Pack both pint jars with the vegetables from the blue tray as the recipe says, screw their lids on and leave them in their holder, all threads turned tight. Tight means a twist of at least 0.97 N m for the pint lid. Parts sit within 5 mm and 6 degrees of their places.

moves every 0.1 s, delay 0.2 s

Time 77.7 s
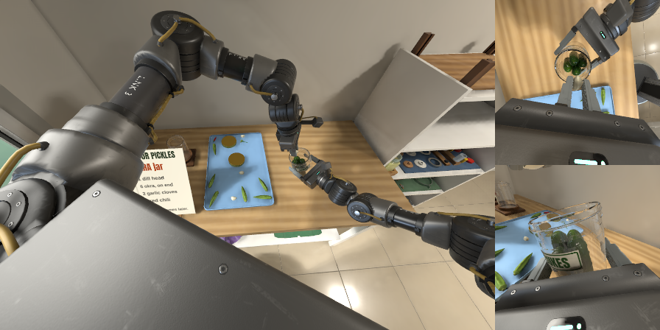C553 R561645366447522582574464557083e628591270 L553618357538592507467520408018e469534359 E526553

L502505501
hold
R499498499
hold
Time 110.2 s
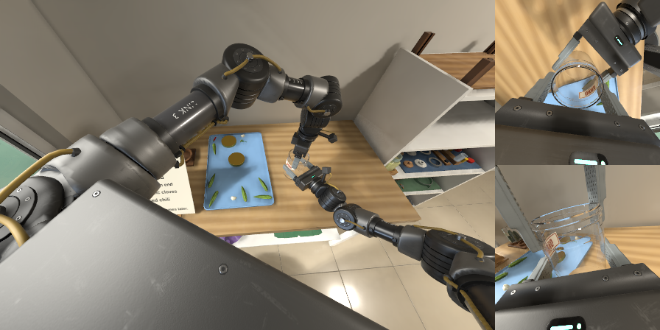C553 R555645365446505584584500554082e622604265 L558635360500600500453500412091e502544346 E526553

L500472499
L500469499e497473498
L500473499e499471496
L499480499
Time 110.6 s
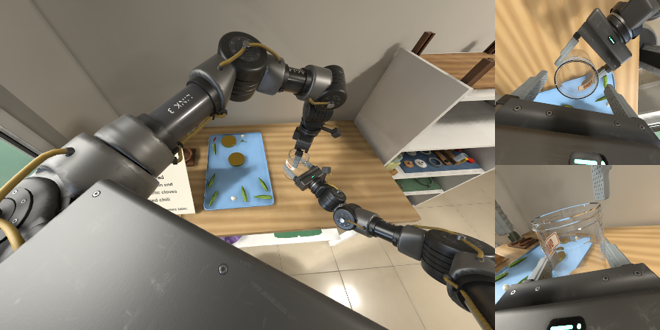C553 R555645365447505584584500554082e622604265 L558627360500600500453500412108e501540346 E526553

L499490499
L500496500
hold
hold
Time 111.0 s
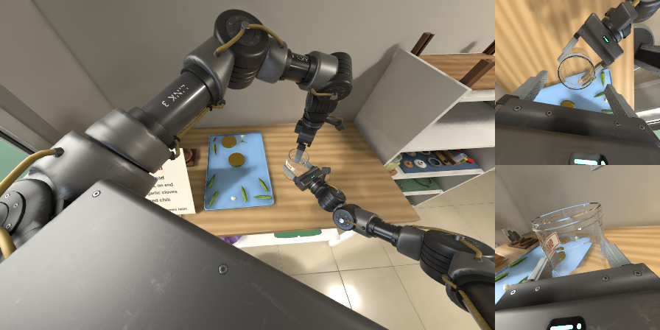C553 R555645365447505584584500554082e621605265 L558620360500600501453500412108e501532345 E526553

R500499499
hold
hold
L499500499
hold
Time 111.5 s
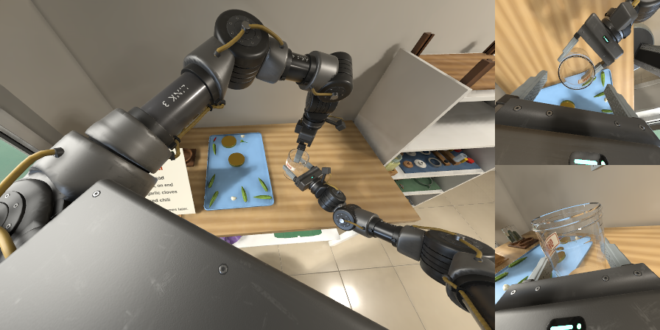C553 R555645365447505584584500554082e621605265 L558620360500600500453500412108e501532345 E526553

hold
hold
B500500496
B500500484
B499500467
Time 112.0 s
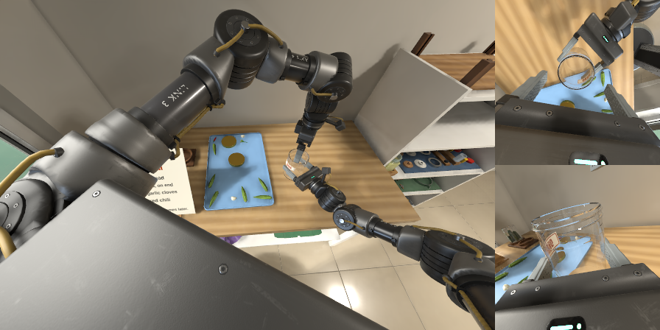C553 R555645365447505584584500554082e621605265 L558620359500600500453500412108e501532345 E526553

R502499498 L502500498 B499500452
R503499497500501500500 L504499497 B499500441
R503499498 B499500434
B499500433
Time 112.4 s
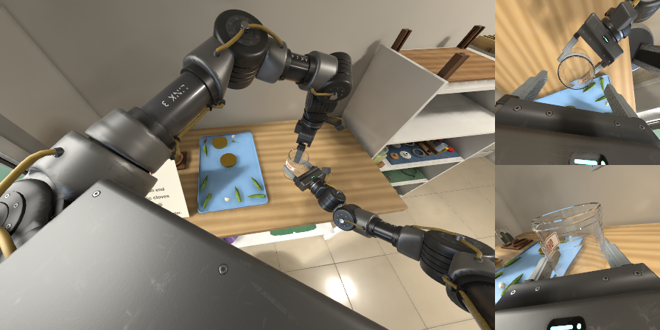C553 R555645365447505584584500554082e622605265 L558621359500600500453500412108e501532344 E526553

B499500438
B499500445
B499500458
R498499500 L498500500 B500500473
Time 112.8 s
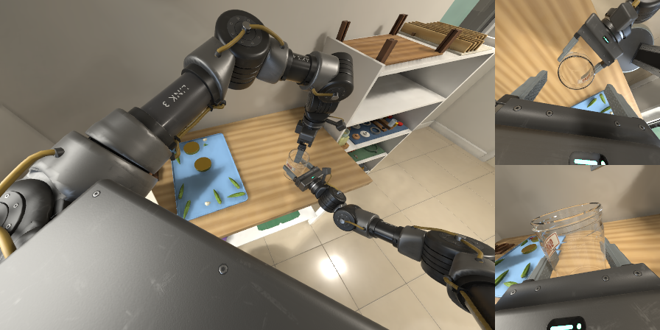C553 R555645365447505585585500553082e621605265 L558620359500600500453500412108e501532345 E526553

hold
R497499502 L497500502
hold
hold
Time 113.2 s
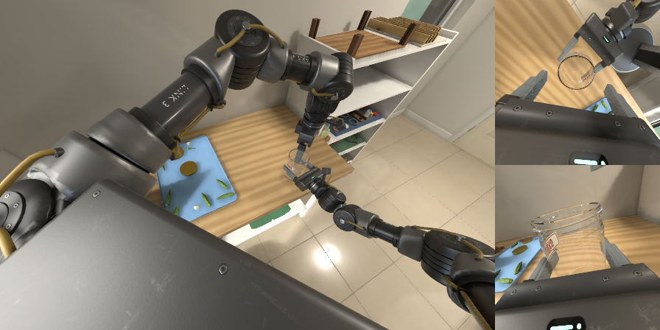C553 R555645365447505585585500553082e621605266 L558620360500600501453500412108e501532345 E526553

hold
hold
R500500499500499500500
hold
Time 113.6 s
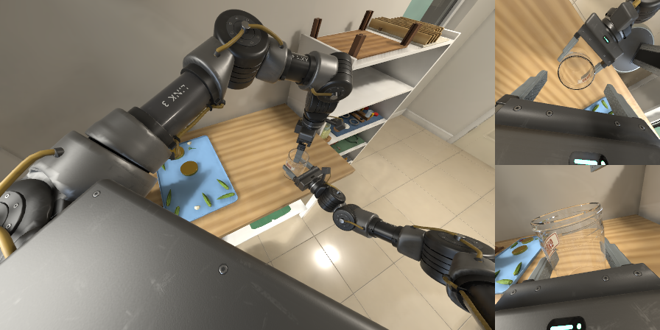C553 R555645365447505585585500553082e622605265 L558620360500600500453500412108e501532345 E526553

hold
hold
hold
L489502511500498499460
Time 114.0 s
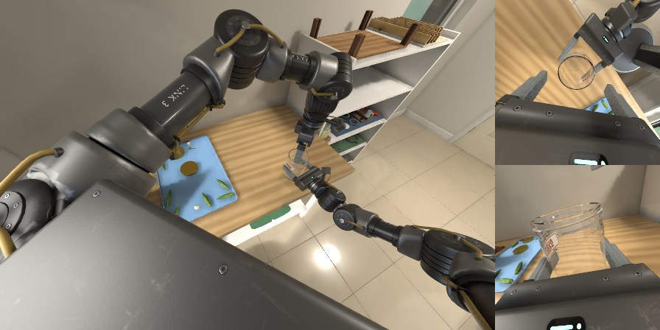C553 R555645365447505584584500553082e621605265 L558620360500600500453500412108e501532345 E526553

L477505524499496499460
L464508538498494498460
R498500501 L456509546498493497460
L452510549498493497460
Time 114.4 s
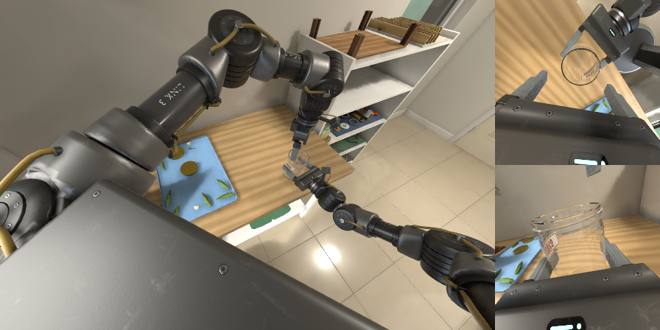C553 R554645365447505584584500553082e621605266 L553621364501600500456500410106e496533348 E526553

R497500500 L452510547498493497460
R486499503500500498500 L450509543499493498472
R472498507501500496500 L446509540500492499500
R457498511501500495500 L442509535500493499500
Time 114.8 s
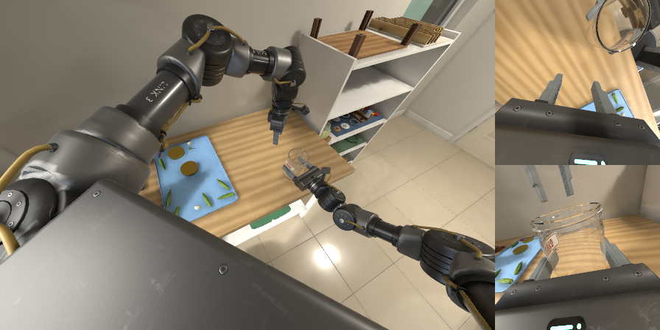C553 R554645365447505584584500554082e621605265 L536626383505600497465499406048e481536355 E526553

R447499513501500494500 L437510532500493499500
R443498515501499493500 L436509530500493499500
R443498514501499493500 L436509528500493500500
R446498513501500493500 L437509525500493501500
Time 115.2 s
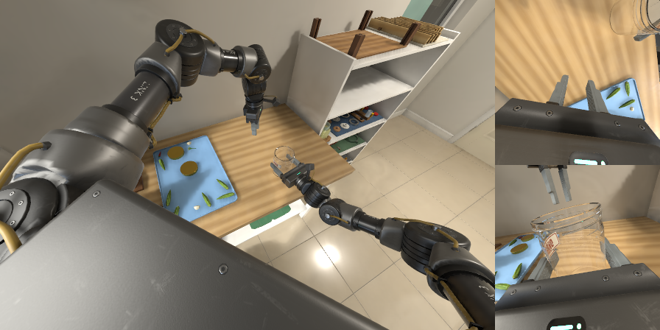C553 R539645369447508584584494554082e612606272 L512629398507600497474499403035e464538360 E526553

R449499512501500493500 L438511522500494501500
R459498510501500494500e466496517 L437515517501494501500e465514501
R471498507 L436519513501494502500e464517500
R485498503500500498500 L434522508501494502500
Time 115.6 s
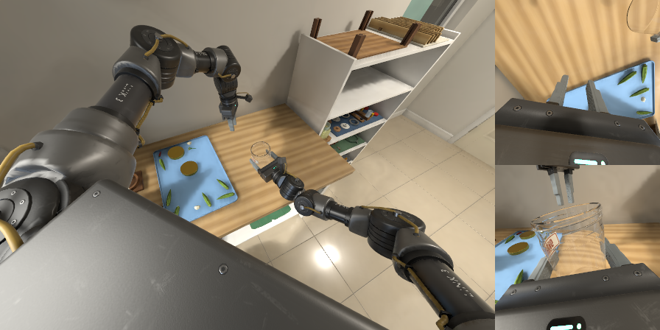C553 R516645376447512584583484554082e595607281 L486634409507600497484498401035e449541362 E526553

R495499501 L436524504501494502500
L437525502501494503500
R501499499 L437524502501495503500
L437526502500495502500
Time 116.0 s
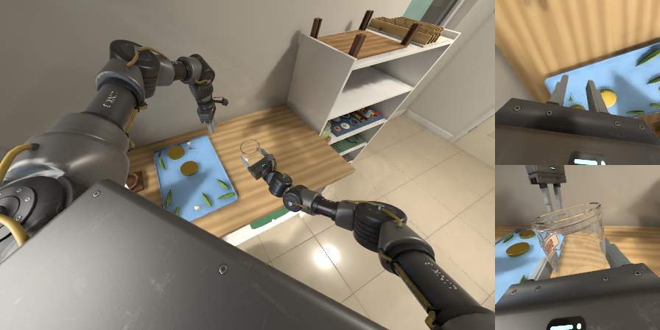C553 R508645378448514584582481554082e588606284 L456644413505600499493499400035e431550360 E526553

L439528502500495502500
L450532502501496502500
L465534502501497502500
L483533501
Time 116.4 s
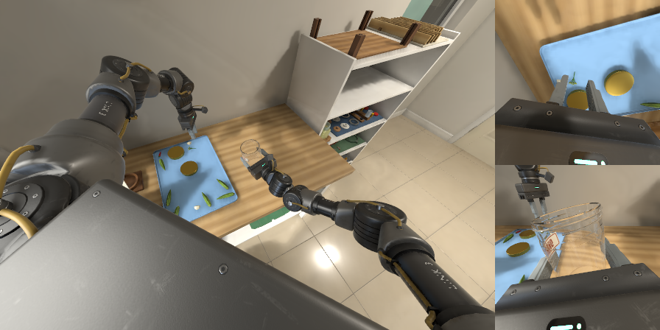C553 R508644378448514584582481554082e588606284 L433654414502600499500499400035e425556359 E526553

L495528500
L501517500
hold
hold
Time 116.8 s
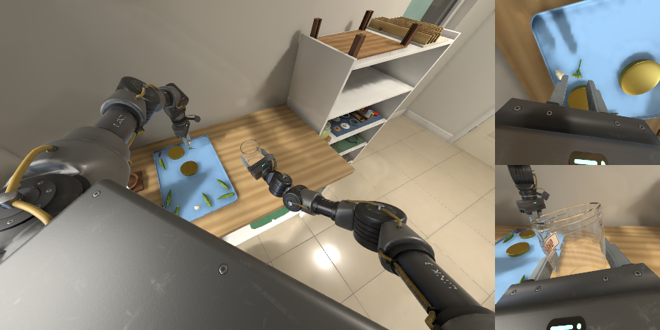C553 R508645378448514584582481554082e588606284 L424667415500600499502499400035e428568358 E526553

L500499499
hold
L499504499500499500500
L495513497500498500500
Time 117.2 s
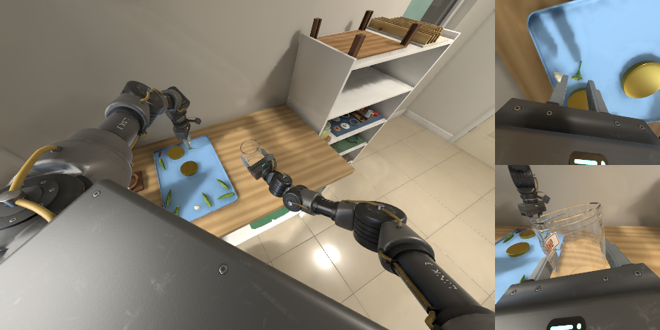C553 R508644378448514584582481554082e588606284 L424669415500600500502500400035e429569358 E526553

L494519496
L496521497
L499516499
L501509500
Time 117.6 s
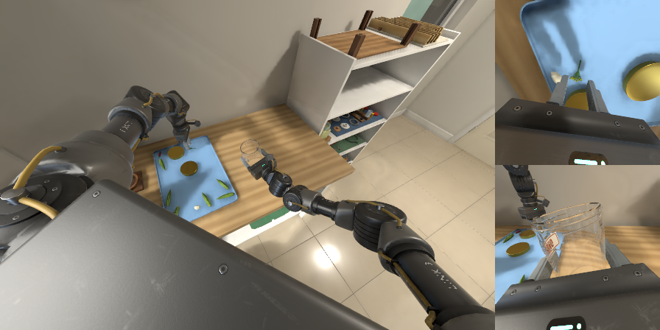C553 R508645378448514584582481554082e588606284 L422673414500600500504500400035e429573357 E526553

L500503500501500500484
hold
hold
L500500500
